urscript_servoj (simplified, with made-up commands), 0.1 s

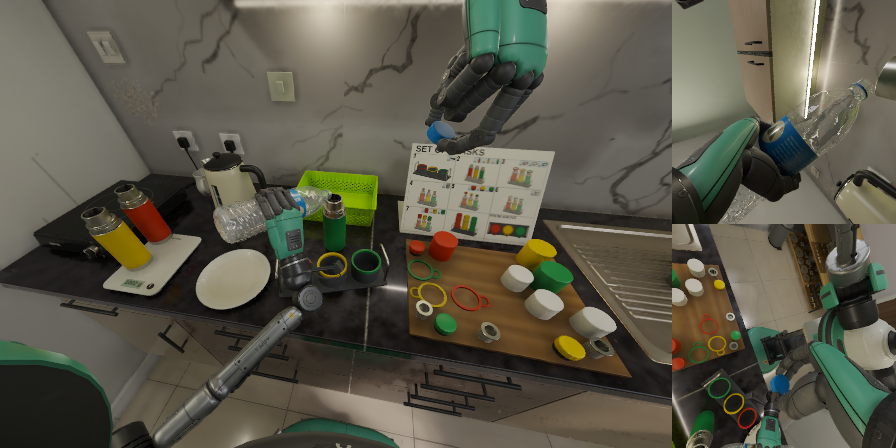R joints 125 28 -89 85 134 -116 -146, 388 -66 458, 27 33 -91, -79 -46 -40, 23, tips 15 27 124, 24 65 125, 6 66 125, -10 43 56, -22 42 51. L joints 1 16 -30 108 -111 -69 72, 479 229 242, 65 76 1, -23 21 -95, 39, tips 19 -20 123, 21 -79 125, 4 -70 128, -13 -73 121, -28 -78 109. Torso joints 348. Base. Head 10 40. Camera 99 14 552, 73 13 -67, 17 -99 -1
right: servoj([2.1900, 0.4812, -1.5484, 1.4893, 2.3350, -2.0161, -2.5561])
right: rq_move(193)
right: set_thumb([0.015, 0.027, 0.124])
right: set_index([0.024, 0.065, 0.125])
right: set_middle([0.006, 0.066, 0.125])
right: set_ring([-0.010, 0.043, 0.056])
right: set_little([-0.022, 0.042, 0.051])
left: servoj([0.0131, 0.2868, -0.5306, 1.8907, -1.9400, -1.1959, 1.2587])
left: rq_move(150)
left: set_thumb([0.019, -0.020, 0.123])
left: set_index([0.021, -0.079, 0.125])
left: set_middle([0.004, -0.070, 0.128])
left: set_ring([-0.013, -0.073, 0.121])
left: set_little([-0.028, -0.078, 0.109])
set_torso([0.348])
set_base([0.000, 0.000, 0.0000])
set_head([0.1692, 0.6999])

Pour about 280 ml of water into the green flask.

right: servoj([2.1902, 0.4818, -1.5482, 1.4902, 2.3352, -2.0159, -2.5557])
right: rq_move(233)
right: set_thumb([0.016, 0.044, 0.119])
right: set_index([0.022, 0.055, 0.122])
right: set_middle([0.006, 0.057, 0.122])
left: servoj([0.0108, 0.2846, -0.5273, 1.9014, -1.9303, -1.1865, 1.2438])
left: rq_move(189)
left: set_thumb([0.020, -0.064, 0.107])
left: set_index([0.020, -0.061, 0.122])
left: set_middle([0.005, -0.049, 0.119])
left: set_ring([-0.012, -0.070, 0.120])
left: set_little([-0.027, -0.076, 0.109])
set_base([0.000, 0.000, 0.0001])
